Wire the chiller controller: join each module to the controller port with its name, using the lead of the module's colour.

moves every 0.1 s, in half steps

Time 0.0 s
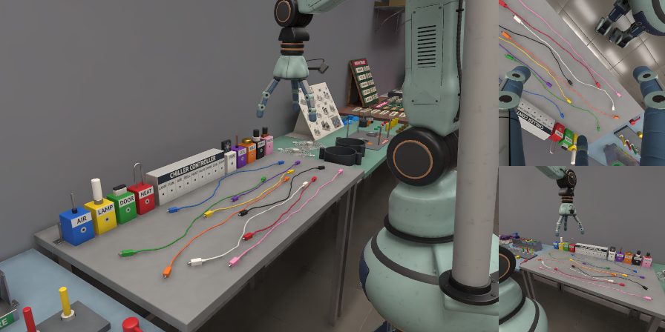C519 R527549499500600500467500406142t500418647i571541647m429541647e581463435

Rt500501500i499499500m501499500
Rt500503500i495497501m505497501
Rt500521506i480488506m520488506
Rt500530507i480488505m520488505
Rt500530506i480488504m520488504
Rt500534500i479488501m521488501
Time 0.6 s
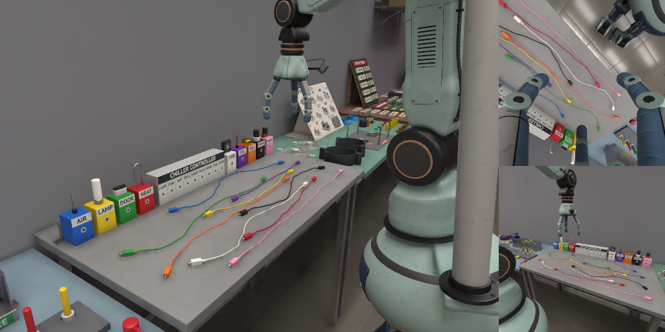C519 R527549499500600500467500406099t500445653i551529652m449529652e581463435

Rt500537494i479489500m521489500
Rt500536490i481490498m519490498
Rt500534484i486492497m514492497
Rt500531480i491494497m509494497
Rt500528476i493495496m507495496
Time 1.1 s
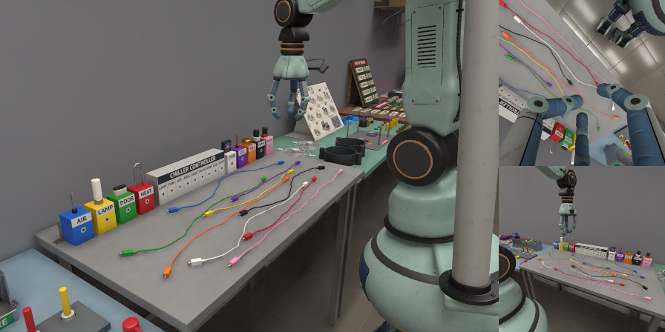C519 R527549499500600500467500406031t500493641i528516650m472516650e581463435

Rt500522479i495497497m505497497
Rt500518481
Rt500514482
Rt500509485 B501498498
Rt500504491 B504493493
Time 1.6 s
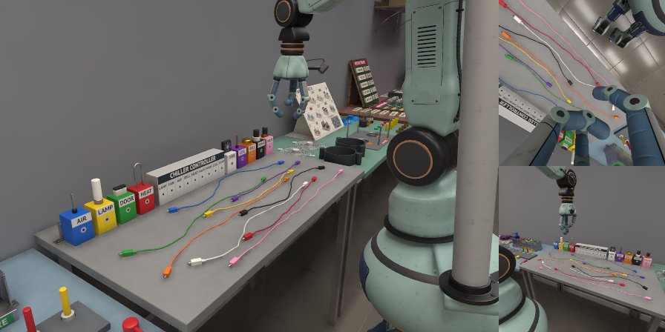C519 R527549499500600500467500406036t500527607i522513647m478513647e581463435

Rt500500495 B509487487
Rt500499496 B513480480
Rt500499496 B516475474
Rt500500497 B519470469
Rt500500498 B521467467
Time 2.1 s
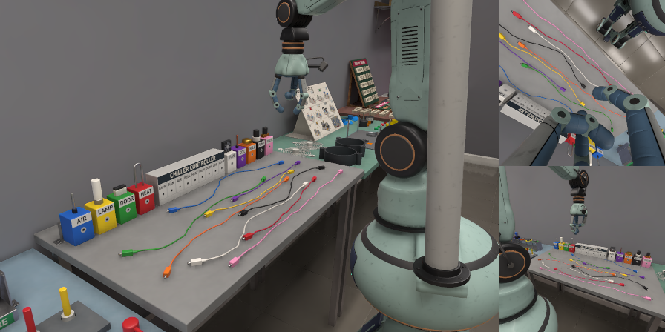C519 R530549516500600500460500409036t500527600i522513647m478513647e578463448

B522465465
B522464464
Rt500500501 B522465465
B520469469
Rt500501502 B518472472
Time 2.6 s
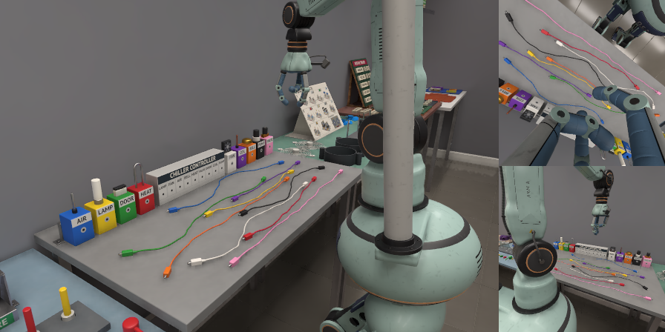C519 R536549545500600500448500415036t500527600i522513647m478513647e576463471

B514477477
Rt500501502 B511483482
B507490488
Rt500500501 B503496495
hold
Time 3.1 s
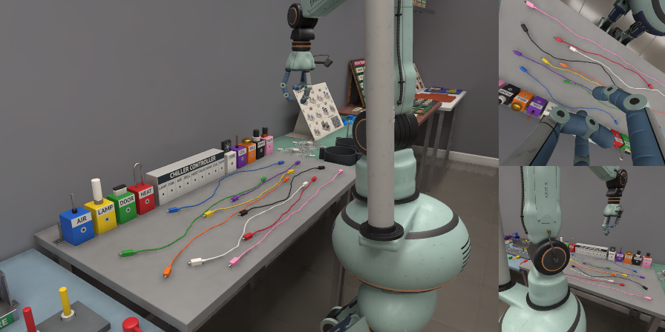C519 R541549557500600500443500418037t500529602i522513647m478513647e575463481

hold
hold
hold
hold
hold
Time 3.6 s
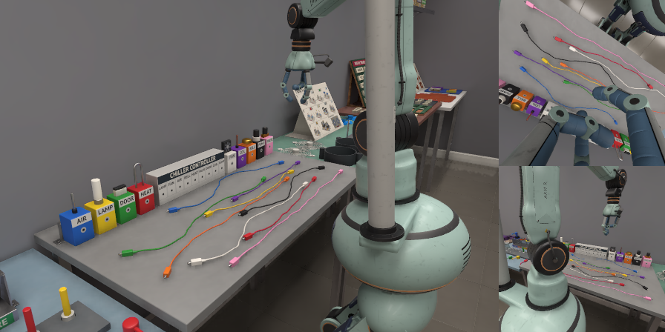C519 R541549556500600500443500418037t500528602i522513647m478513647e575463480

hold
hold
R500510500e500508500
R502524498e500524500
R502536498e498540498
R502542498500500500500e498546500
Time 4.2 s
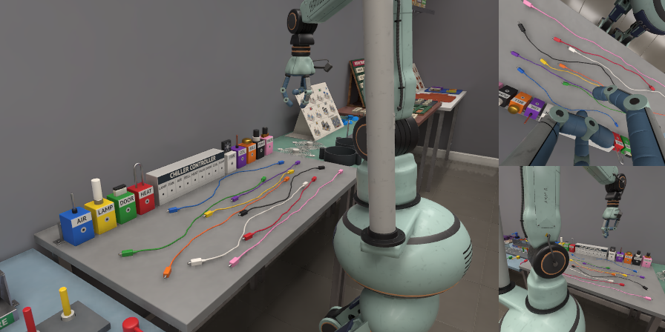C519 R541554556501600500443500418037t500528602i522513647m478513647e575467480

R500548500e498546502
R498548502e498544502
R498544502e498542500
R500538500e500540498
R500538500e500540498
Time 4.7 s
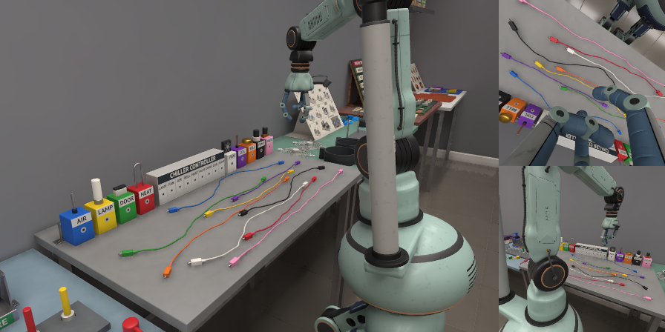C519 R541567556501600499443500418037t500528602i522513647m478513647e575479480

R500538500e498540500
R498540500e498540500
R498542500e498540500
R500540502e498540500
R500538502e498540498
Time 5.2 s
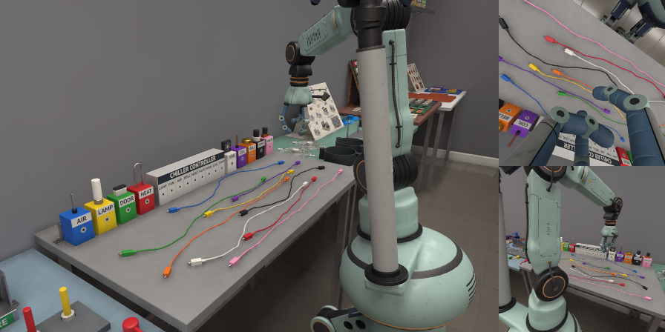C519 R541577556501600499443500418037t500528602i522513647m478513647e574490480

R500530500e499540496
R500516500e499526494
hold
R500500500
hold
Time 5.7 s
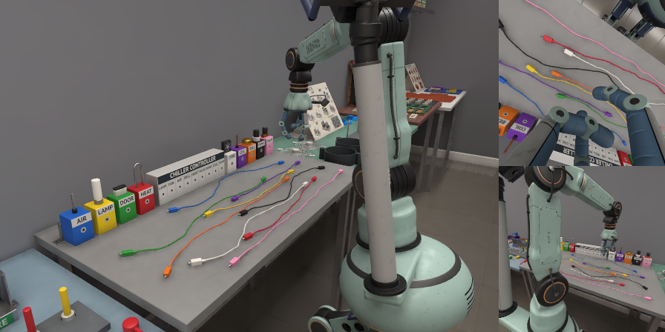C519 R541581556500600500443500418037t500528602i522513647m478513647e574496480

hold
hold
E509501
E532502
E565504
E593506
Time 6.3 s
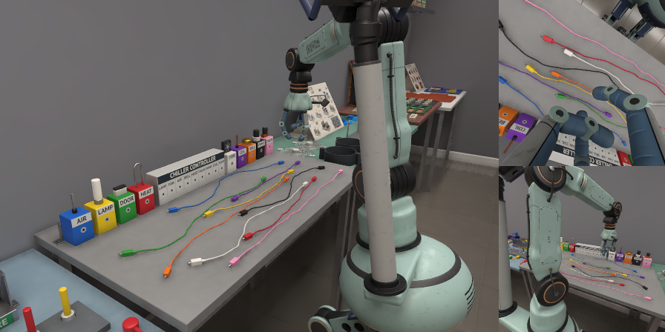C519 R541582556501600500443500418037t500528602i522513647m478513647e574495480

E605507
E595507
E567505
hold
hold
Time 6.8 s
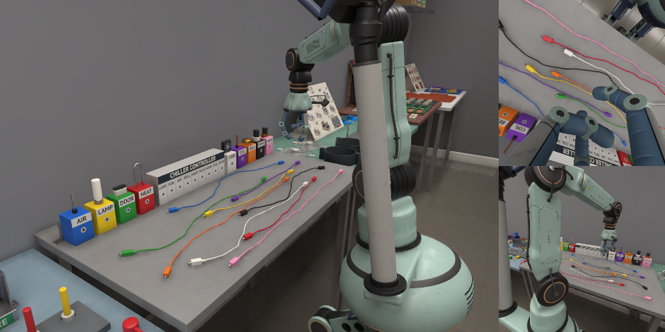C519 R541582556501600500443500418037t500528602i522513647m478513647e574495480

hold
hold
hold
hold
R484506493499502501500
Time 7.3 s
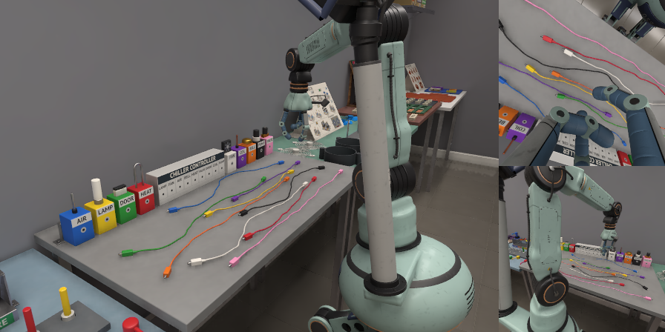C519 R541582556501600500443500418037t500528602i522513647m478513647e574495480

R464512485497504503500
R440522476496506504500
R421530467492510506500
R410534461489512509500
R407534462490512510500
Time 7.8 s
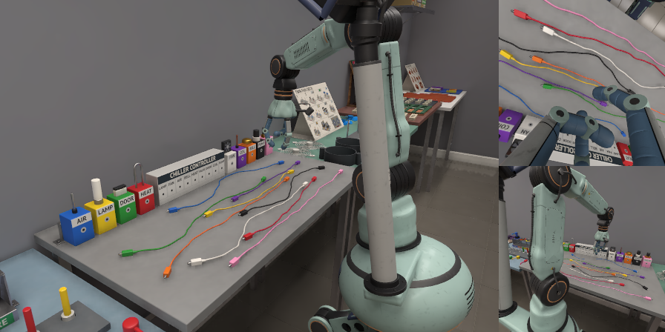C519 R524588549496600494438493422037t500528602i522513647m478513647e572496484

R407534462490512510500
R408534460490512510500
R408534460490510510500
R408534460490510510500
R407534462490512510500
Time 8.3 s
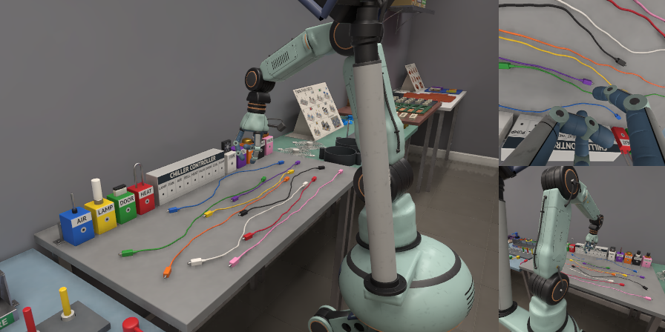C519 R498597538488598487431482430037t500528602i522513647m478513647e564499492

R407534462490512510500
R407534462492512512500
R408534460492512512500
R407534462492512512500
R406534460492512512500
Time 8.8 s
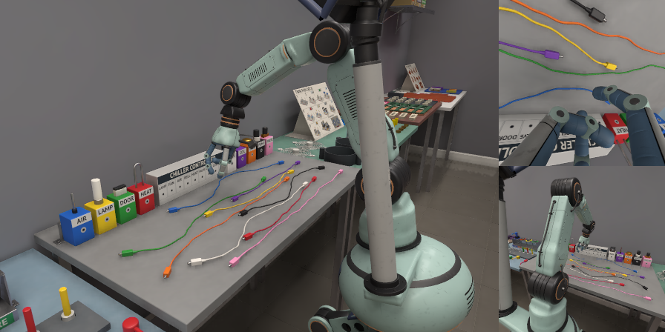C519 R473606527478596482426471439037t500528602i522513647m478513647e552505498

R406534460492512512500
R408534460493512513500
R410534461493512513500
R414532463492512512500
R430524472495508509500
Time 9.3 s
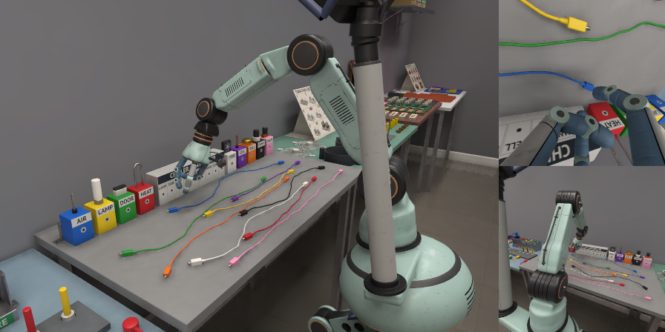C519 R449615516467592478423461450037t500528602i522513647m478513647e538513500

R453516483497506506500
R479508491
hold
R499500501500500503500
hold
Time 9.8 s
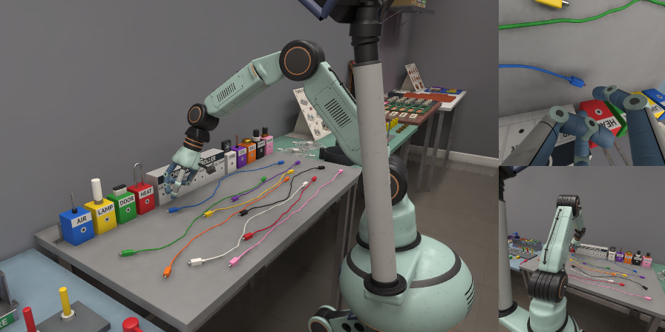C519 R442617514465591478423458452037t500528602i522513647m478513647e534515500

hold
R506518500500502500500
R511536500500506500500
R510548501500508500500
R507550501500508500500
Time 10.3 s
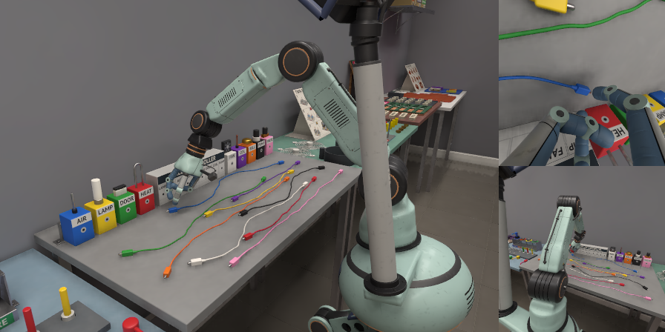C519 R444624514463591479421458455037t500528602i522513647m478513647e533516501

R504542501
R503526500
R500512500
hold
hold
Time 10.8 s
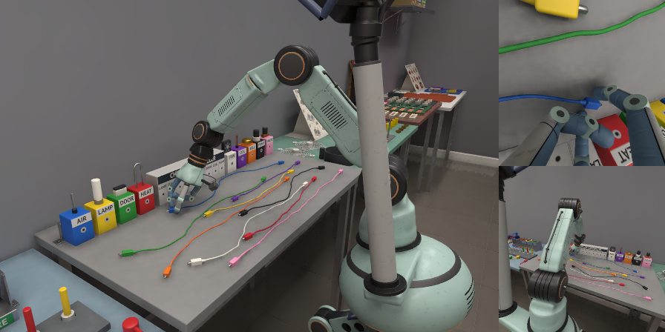C519 R444630514463591480420458457037t500528602i522513647m478513647e531519502

Ri499500500
Ri491495500m509495500
Ri484491494m516491494
Ri483490491m518490491
Ri483490490m517490490
Ri483492489m517492489
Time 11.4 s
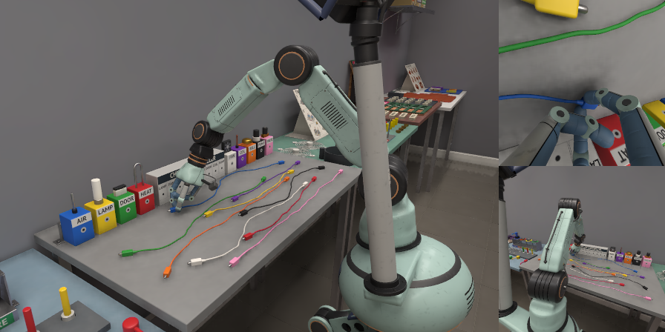C519 R444630514463591480420458457020t500528602i512505643m488505643e531519502

Ri482495489m519495489
Ri481497489m519498489
Rt500500499
Rt500500498
hold
hold
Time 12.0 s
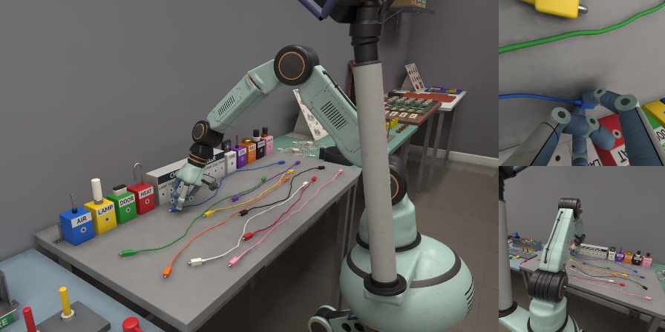C519 R444630514463591480420458457019t500528600i512502642m488501642e531519502

hold
hold
R498482496500504500500
R494460489500508500500
R485442469499520501500
R473436450499532501500
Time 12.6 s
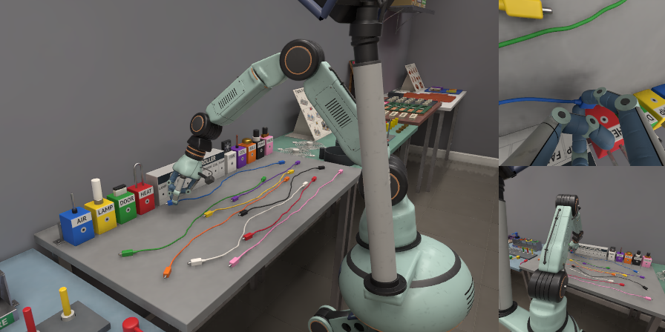C519 R442621510460590484416457466019t500528600i512502642m488501642e534515498

R463450429499538501500
R454470415499538501500
R449484408499538504500
R449492408499540504500
R449492408499540504500
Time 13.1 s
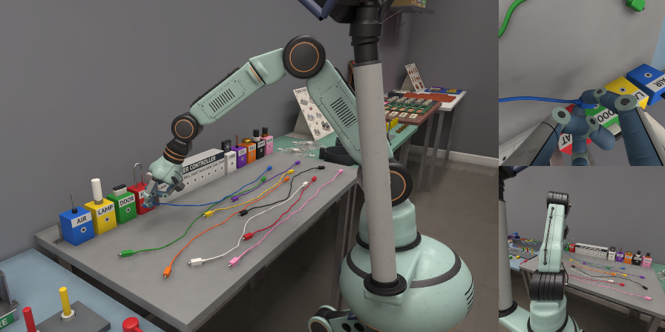C519 R429614487455589499411455497019t500528600i512502642m488501642e533513487

R449494408499540504500
R448494407500540503500
R447494408500540503500
R448494409499540504500
R448494409499540504500
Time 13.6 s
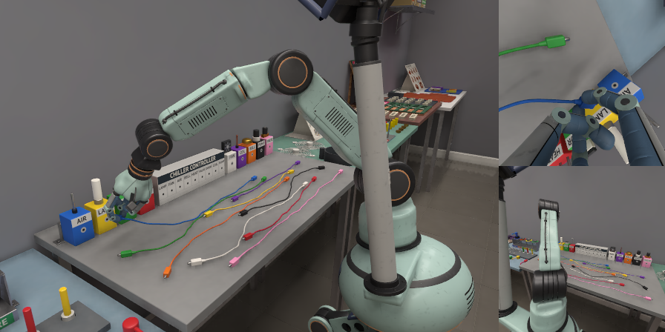C519 R416613465455588514416453526019t500528600i512502642m488501642e522521473

R444498414500538503500
R440506421500536503500
R441518449500528503500
R447526480500518503500
R463524501500508503500
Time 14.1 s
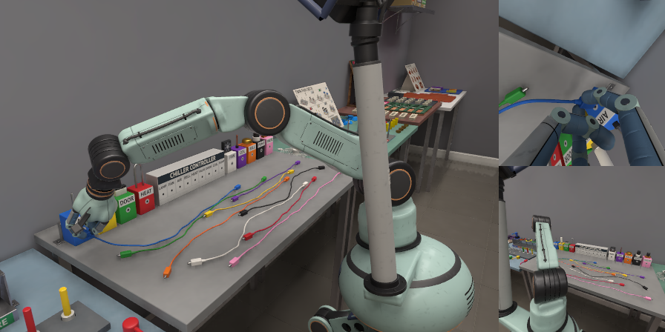C519 R400616449460587527428452549019t500528600i512502642m488501642e507541459

R480516506
R493506504
hold
hold
R499504510501500501500
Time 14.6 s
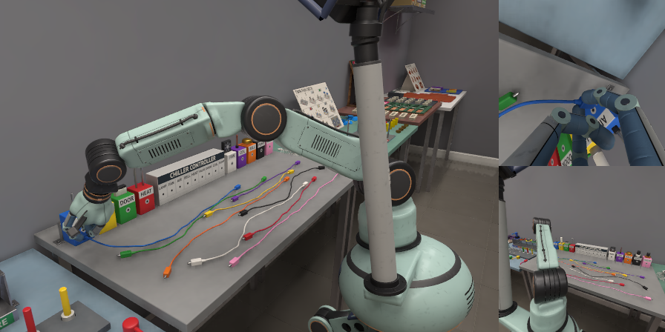C519 R399618450459587527428451549019t500528600i512502642m488501642e505544458

R501508520
R499512527503502503500
R498514531
R498516534503502503500
R498514534504500504500
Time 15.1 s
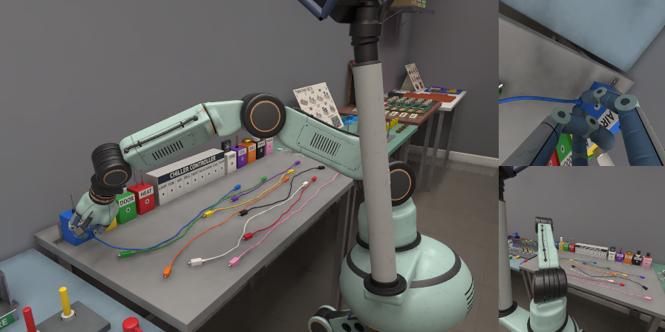C519 R398621459457585530430448548019t500528600i512502642m488501642e506543461

R498512528503500503500
R496508521
R493504516
R492502509
R492500506
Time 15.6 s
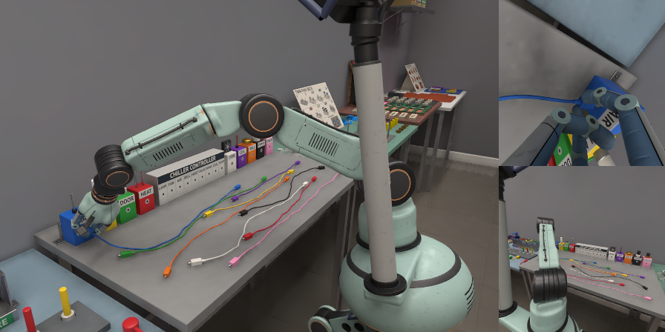C519 R397623463457585531430447548018t500528600i512501642m489501642e505544464

R492500506
R490500507
R488502510
R486502512
R486500512
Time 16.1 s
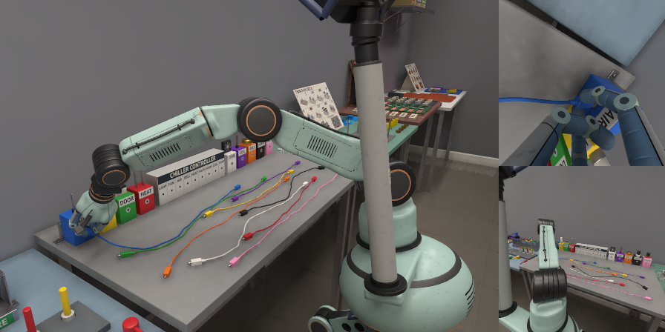C519 R394623465456585531430447548019t500528600i512498641m489500641e504546464

R488502510
R489502509
hold
hold
R497500506
